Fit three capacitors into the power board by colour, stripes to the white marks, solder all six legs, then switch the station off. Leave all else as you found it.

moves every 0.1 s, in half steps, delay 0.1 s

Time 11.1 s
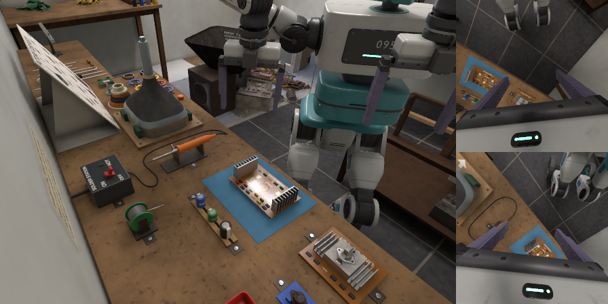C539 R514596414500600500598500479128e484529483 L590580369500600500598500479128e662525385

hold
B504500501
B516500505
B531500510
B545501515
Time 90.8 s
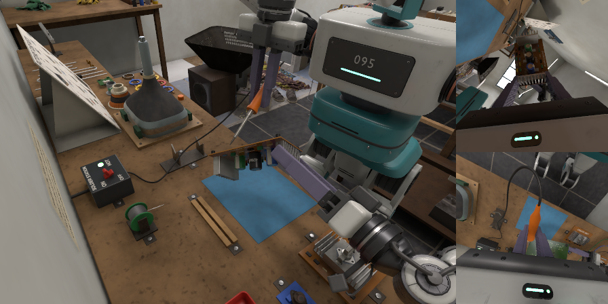C539 R517578389490599490577501436019e494519464 L526582348446491584442432455070e633565305

R453538508486534515500 L504510509478512524500
R435548508483528521500 L508516512470516532500
R424554508482520525500 L509520514463520537500
R419554506482514527500 L511522517460522540500
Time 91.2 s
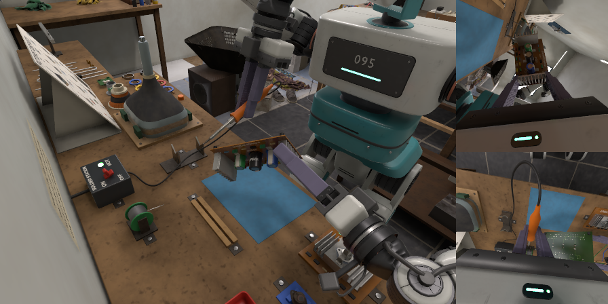C539 R507587390476596484557501418019e493520470 L528584349455497589450418472070e629565305

R415552503484510527500e485524529 L509522514458522542500
R417552504484506527500e486526526 L510524512458522542500
R420552509486504526500 L508522512458524542500
R423550513486502524500 L508524510460524542500e485480505
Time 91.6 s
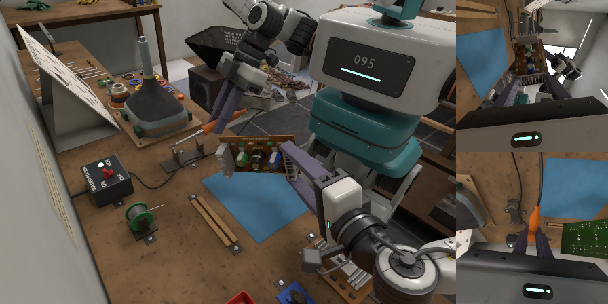C539 R489599391456586475550501414019e490526476 L530589353469515594476403508070e622563306

R434548522490496516500 L506526510460522542500e489474504
R450546530494488509500e487564569 L506524510460522542500e498478502
R463544535497486505500e489576575 L506524510458524542500
R472542533500486502500e497568569 L504522509457524544500
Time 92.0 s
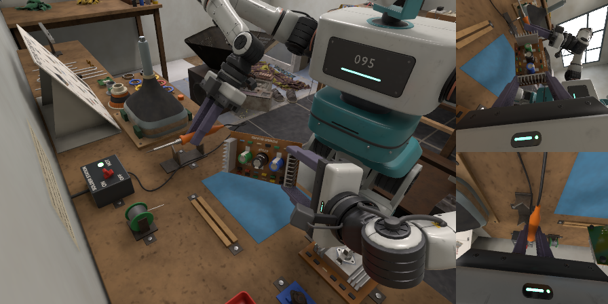C539 R475610396447578467553500415019e486537486 L531595355477537590511409540070e620559307

R485542521500490500500e499554541 L505526507460522542500
R494538509 L505526505460522542500
R500526502 L503526505460522542500
R500516500 L501528504460522542500
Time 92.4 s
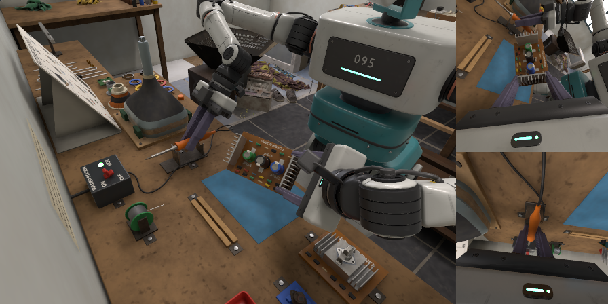C539 R471619400449577463559500419019e486548496 L532601356477558578546435561070e622554307

R500508500 L501530504460524542500
L501532504460524540500
L500540502465520535500
L498546500471516530500
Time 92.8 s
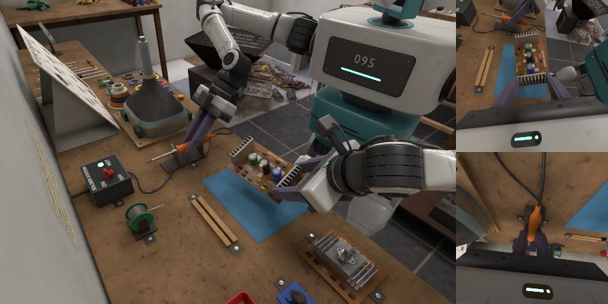C539 R471621401448577463559500419019e485549495 L532608357469572562572475565070e627552306

L500552500481512522500e511506498
L500550500489508514500e504506499
L498536500e496512499
L500520500e500512498
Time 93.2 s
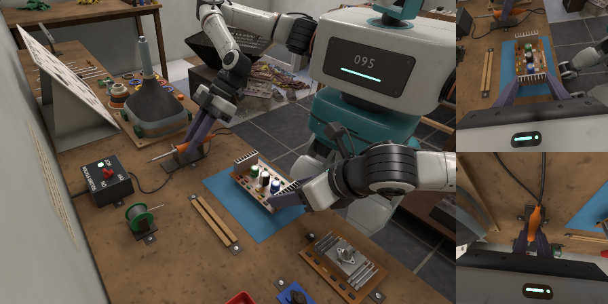C539 R471621401448577463559500419019e485549495 L532619357462576552580499560070e630553306

L500508500e502508498
Le500502500
L500500500500500500500
hold
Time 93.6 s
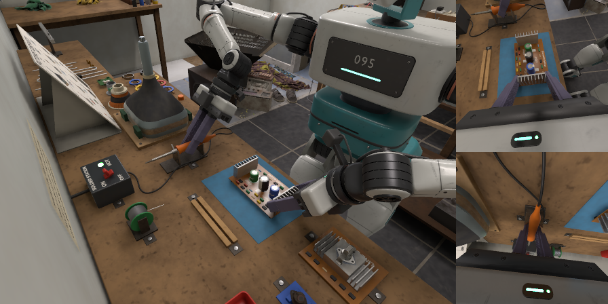C539 R471621401448577463558500419019e485549495 L532622357461576552580500560070e629554305

hold
R502502498500500500514 L500500500500500500525
hold
hold
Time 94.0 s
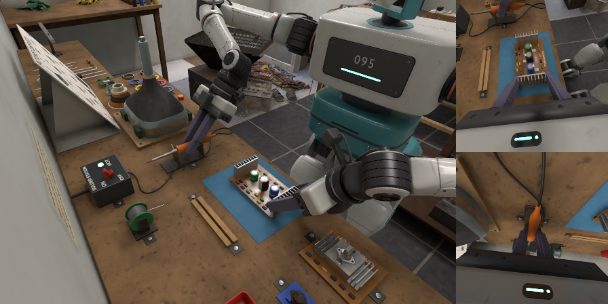C539 R471621401448577463558500419019e485549495 L532622357462577551580500560070e629554306

hold
R500500500
hold
hold
R502490502 L503494495
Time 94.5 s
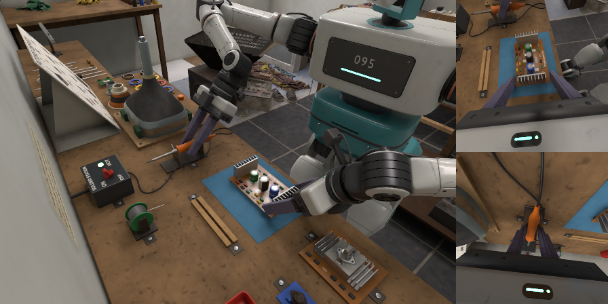C539 R471621401448577463559500419033e485549495 L532622357462577551580500560095e629554306

R507476506 L508486490
R516452510 L515472481
R514434509 L522460474
R488434491 L532456466
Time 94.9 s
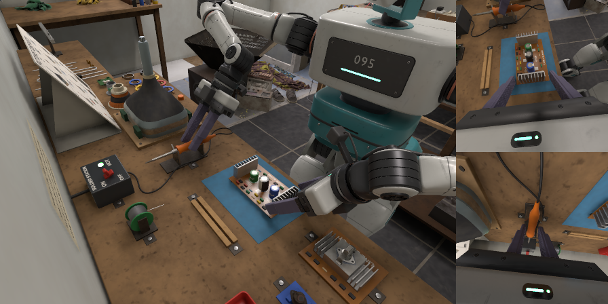C539 R473615402448577463559500419033e486548497 L534619355462577551580500560095e632553305

R456446468e502468484 L543458463
R433464450 L552464460
R423476442 L556468461
R419482439 L557470464
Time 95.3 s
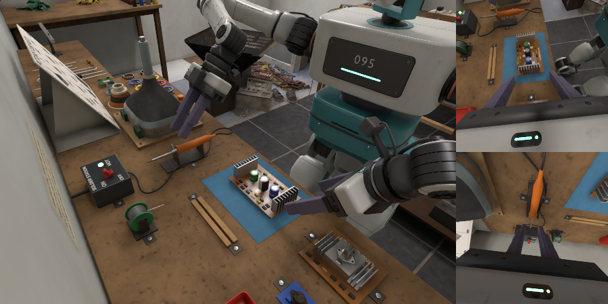C539 R465603396448577463559500419033e487542495 L543610347461577551580500560095e644552305

R419482439 L557472464
R419482441 L559472464
R419488441e493492441 L557470464
R419498441e494496435 L553474467
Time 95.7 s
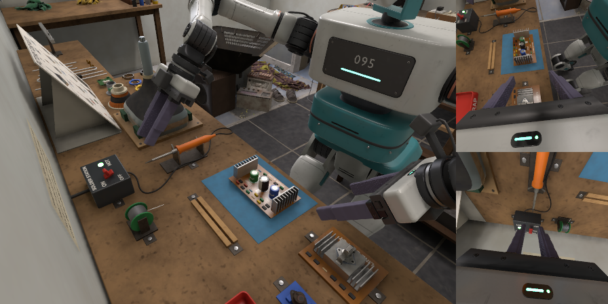C539 R447599383449578463558500419033e484540482 L556603339461577551580501560095e657553307

R419506441e495506433 L545478471
R426520446e496514438 L531484480
R436526455 L519490488
R454522469 L510496494
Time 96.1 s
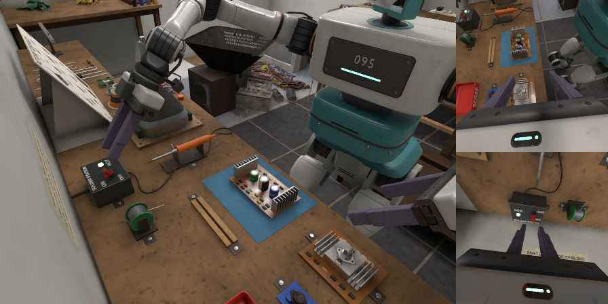C539 R430600370449577463559500419033e483541468 L565598333461577551580500560095e665554310

R471514481
R488508491
hold
R500500500500500502500
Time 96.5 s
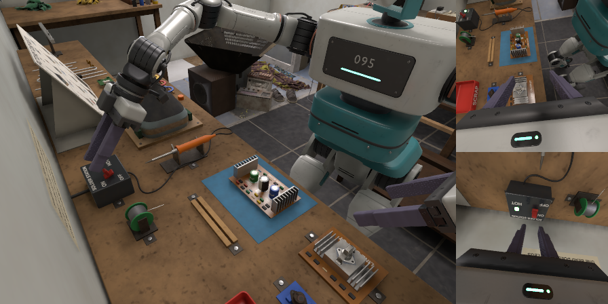C539 R423604365449577463559500419033e483544461 L567598332462577551580500560095e666554310

hold
hold
R495510497500500500467
R491520494
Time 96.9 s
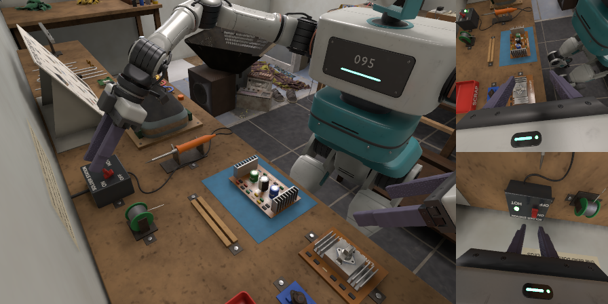C539 R423604365448577463559500419033e483544461 L567598332462577551580500560095e666554310

R495528497
R500528500
R507520506
R512510509
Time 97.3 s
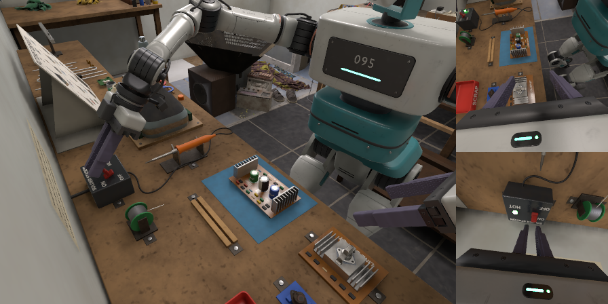C539 R422609364448577463559500419008e482546460 L567598332462577551580500560095e666554310

R514500509
R514500509
R518502512
R520506513
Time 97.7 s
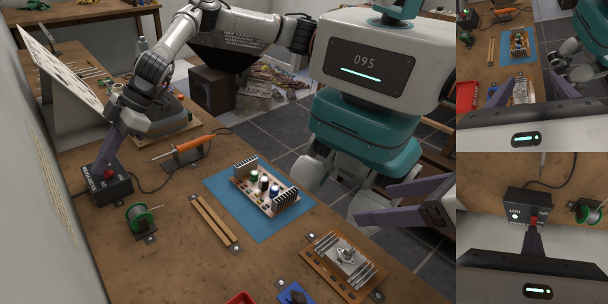C539 R424609366447576462559500419000e482546462 L567598332462577551580500560095e666554310

R518508512
R516508512
hold
hold
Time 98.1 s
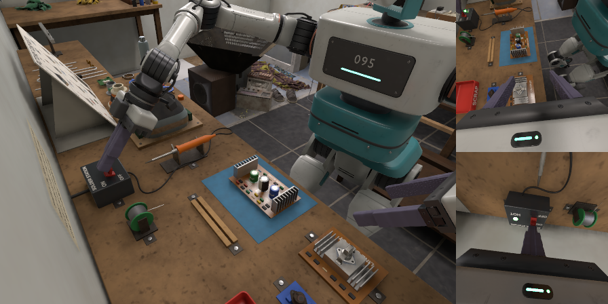C539 R427609368447576462559500419000e482545465 L567598332462577551580500560095e666554310

hold
R505498503503500497540
R504484501503500497540
R505464503500500498540
R512448509500500500540
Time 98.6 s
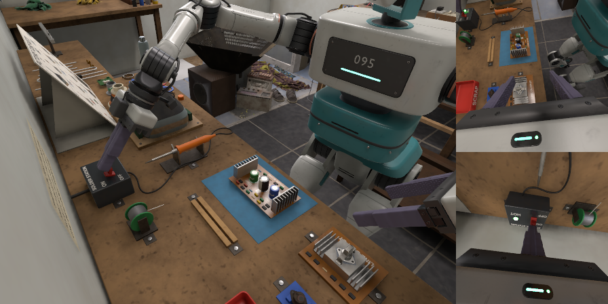C539 R427608368448577462558500419001e482545465 L567598332462577551580500560095e666554310

R537448527502500498527
R560450542505498495500
R572454553508498490500e511470550
R576458556511498486500e515468544
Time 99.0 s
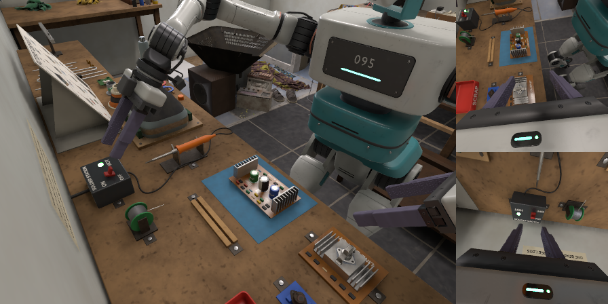C539 R435597373449578463559500419050e484540472 L567598332462577551580500560095e666554310

R578462556514496483500
R578464556515496481500
R574466554514496483500
R565470547514498485500
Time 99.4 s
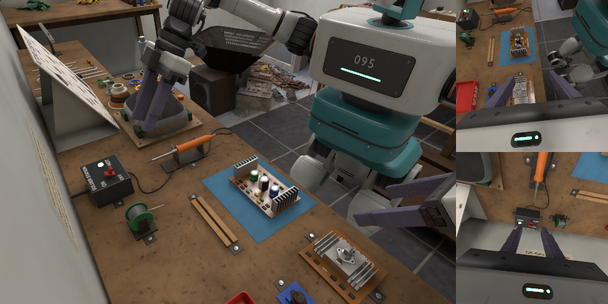C539 R452588386459586469561500421050e486534481 L567598332462577551580500560095e666554310

R546478533511498488500
R529486519508498492500
R512494509
hold
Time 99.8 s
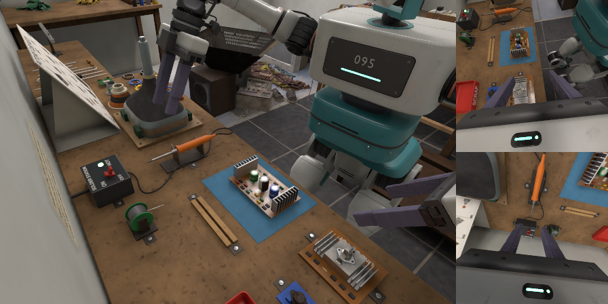C539 R462583393467591475563501422050e488532484 L567598332462577551580500560095e666554310

hold
hold
hold
hold
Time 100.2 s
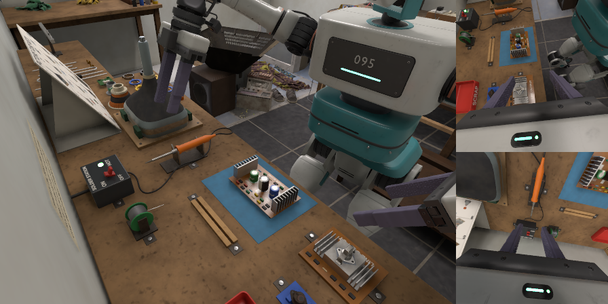C539 R463582394468591475563501422050e488532484 L567598332462577551580500560095e666554310

hold
hold
hold
hold
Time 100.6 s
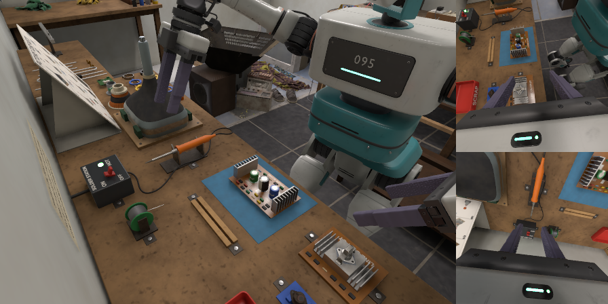C539 R463583394468591476563501422050e488532484 L567598332462577551580500560095e666554310

hold
hold
hold
hold
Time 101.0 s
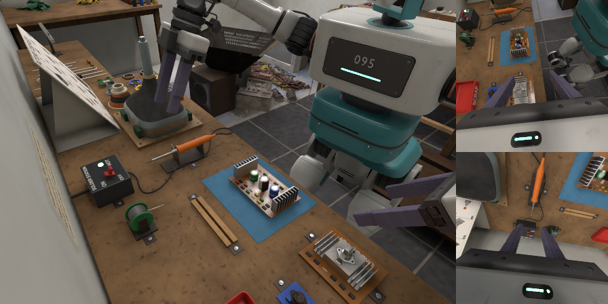C539 R463583393468591476563501422050e488532484 L567598332462577551580500560095e666554310

done
